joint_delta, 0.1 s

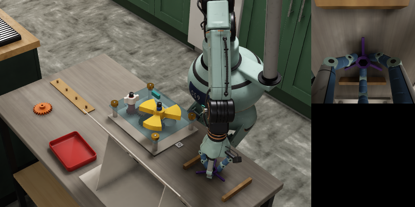R joints -44 33 99 -12 41 83, 341 363 6, -1 0 -100, 87 -50 0, 29, tips 0 -22 146, 20 11 146, -19 11 146. Torso joints 165. Base. Camera 1171 1030 1115, -51 -59 -63, -77 64 2

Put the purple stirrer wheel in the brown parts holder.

R500504498500499500499t500499500i500501500m499500500 B500500500
